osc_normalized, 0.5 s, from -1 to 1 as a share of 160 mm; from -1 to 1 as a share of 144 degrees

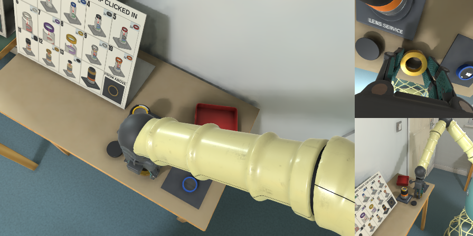R 583 16 758, -1 0 -100, -19 -98 0, 55. Camera 429 -64 1460, 41 4 -91, 26 -96 8

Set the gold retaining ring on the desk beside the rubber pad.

[-0.001, 0.004, -0.040, 0.000, 0.000, -0.008, 0.19]
